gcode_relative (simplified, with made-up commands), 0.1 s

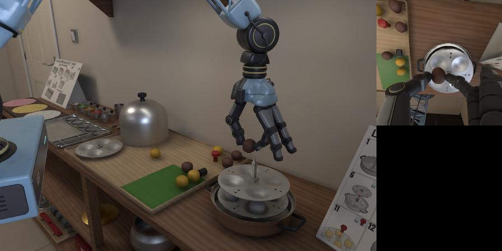R 687 35 1017, -1 0 -100, 41 -91 0, 30, tips 0 -30 176, 30 106 172, 0 24 178, -30 100 173. Camera 260 -597 1328, 34 88 -34, 93 -37 -1

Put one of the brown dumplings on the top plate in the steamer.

G91 G1 X7.6 Y-15.1 Z-8.0 A0.0 B0.0 C0.0 S16.0
